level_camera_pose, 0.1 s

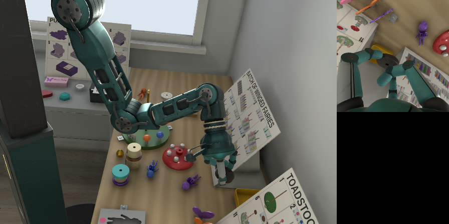R 215 642 613, 24 97 0, -5 1 100, 50, tips 0 -35 144, -19 -11 100, -38 22 156. Base. Camera 785, 6 58 81, 100 -10 0
R554661403524597500495501600050t500500500i500500500m500500500 B500500500

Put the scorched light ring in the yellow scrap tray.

R563667404525597498501502600035t500509497m513492497
